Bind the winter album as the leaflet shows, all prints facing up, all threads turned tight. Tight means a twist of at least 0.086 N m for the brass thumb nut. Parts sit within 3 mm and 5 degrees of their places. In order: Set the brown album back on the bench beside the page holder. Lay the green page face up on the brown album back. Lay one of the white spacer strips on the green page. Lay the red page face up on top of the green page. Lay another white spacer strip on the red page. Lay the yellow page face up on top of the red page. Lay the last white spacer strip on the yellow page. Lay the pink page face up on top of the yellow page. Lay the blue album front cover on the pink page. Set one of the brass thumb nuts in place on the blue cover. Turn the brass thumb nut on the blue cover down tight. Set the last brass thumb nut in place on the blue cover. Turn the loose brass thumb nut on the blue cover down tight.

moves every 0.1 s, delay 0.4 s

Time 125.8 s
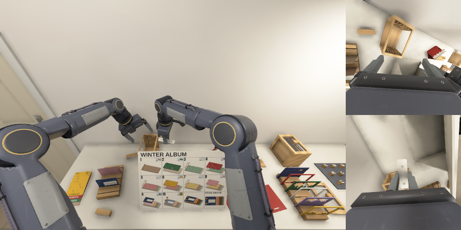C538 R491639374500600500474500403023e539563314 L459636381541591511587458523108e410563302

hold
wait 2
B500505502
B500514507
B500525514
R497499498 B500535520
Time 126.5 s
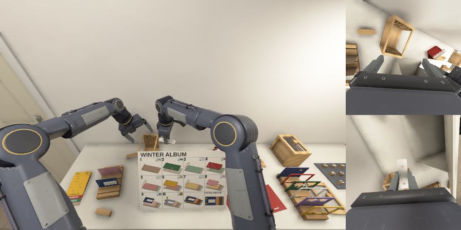C538 R492639374500600500474500403023e539563314 L459636381541591511587458523108e410563302

B500544525
B500553529
R499499499 B499559532
B499565535
B499568538
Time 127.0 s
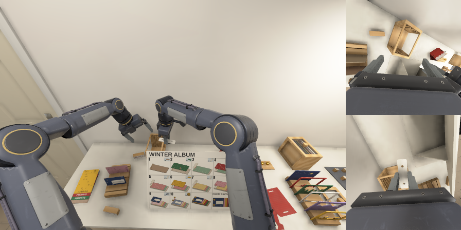C538 R492639374500600500474500403023e536563314 L459636381541591511588458523108e407563301

B499569539
B499568539
B499567537
B499563535
B499558532
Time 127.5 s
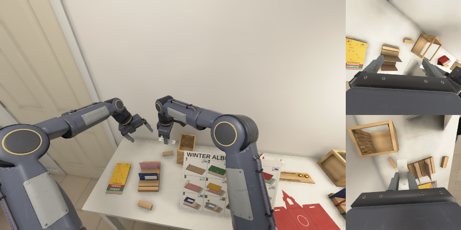C538 R492639374500600500474500403023e539563314 L459636381541591511588458523108e410563302

B500549528
B500540522
B500532518
B500522512
B500511506
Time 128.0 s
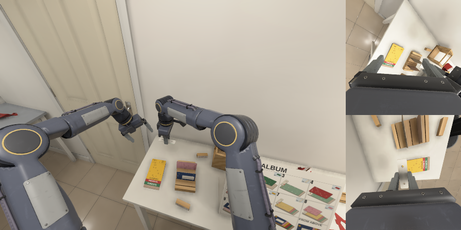C538 R492639374501600500474500403023e540563314 L459636381541590511587457523108e411563302

hold
hold
hold
hold
hold
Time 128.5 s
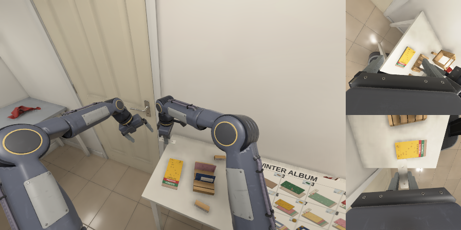C538 R493639374501600500474500403023e541563314 L460636381541590511587457523108e412563302

hold
hold
R502519498
R502539497
R502554497
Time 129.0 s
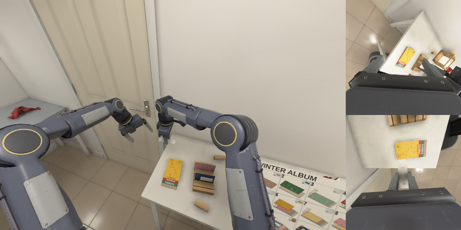C538 R492639374500600500474500403023e540563314 L459636381541591511587457523108e410563302

R502557497
R503560496
R503558497
R502550497
R501538497
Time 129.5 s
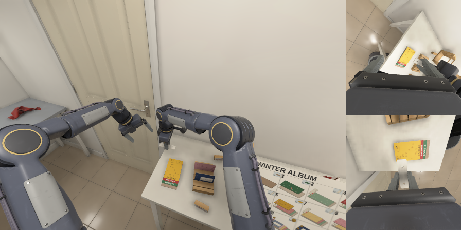C538 R492653374501600500474500403023e539566317 L459636381541591511587458523108e410563302

R501525498
R502517498
R501507499
hold
hold
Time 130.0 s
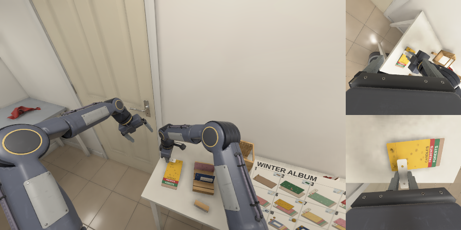C538 R493680372500600499474500403023e536577324 L459636381541591511587458523108e410563302

R501499499
hold
hold
hold
hold
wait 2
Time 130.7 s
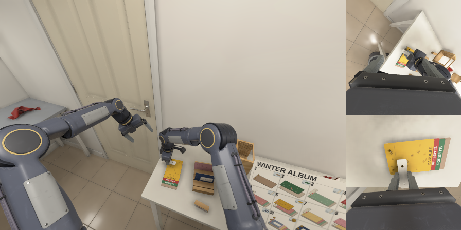C538 R493685372500600500474500403023e535580325 L459636381541591511587458523108e410563302

R500499499
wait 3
R511500504
R522501509
R528502511500499501500
R526501510
R516500506
hold
R501499499
hold
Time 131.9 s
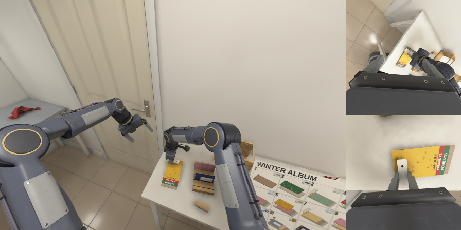C538 R500686376500600500475500403023e540580326 L459636381541591511587458523108e410563302

R501499499501500500500
R501500499
R500501499
R500503499
R501505499
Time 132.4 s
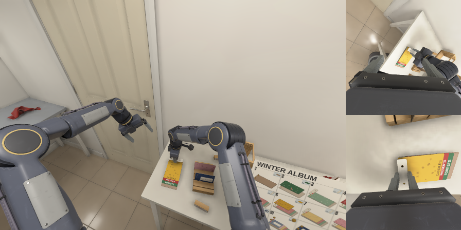C538 R504686377500600500475500403023e542580327 L459636381541591511587458523108e410563302

R501505499
R501505499
R501504499
hold
hold
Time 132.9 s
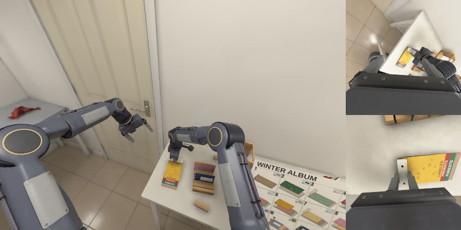C538 R504688377500600500475500403023e542581327 L459636381541591511587458523108e410563302

hold
R500500499500500500510
R500500499500500500509
hold
hold
hold
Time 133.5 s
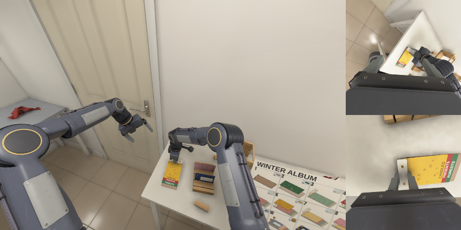C538 R505689377500600500475500403023e542582327 L459636381541591511587458523108e410563302

hold
hold
R501499499
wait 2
R504476498
R510454495500500500494
R525448489500499500500
R540457482500498500500
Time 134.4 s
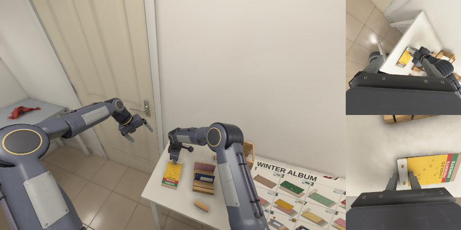C538 R504689377500600500475500403032e542582327 L459636381541591511587458523108e410563302

R551463479500498500500
R554467478499498500500
R556468477499497500500
R554471477
R549482479500498499500
